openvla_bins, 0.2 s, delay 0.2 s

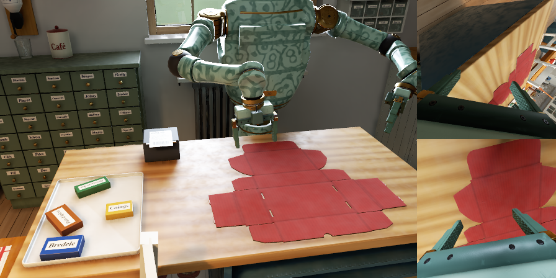R 150 5 1081, 13 88 46, 98 -18 7, 110. L 645 -51 1213, -43 90 -9, -39 -27 -88, 110. Base. Camera 593, -2 -89 -45

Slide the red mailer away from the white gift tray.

128 128 128 128 128 128 255 76 144 113 137 151 140 255 128 128 128
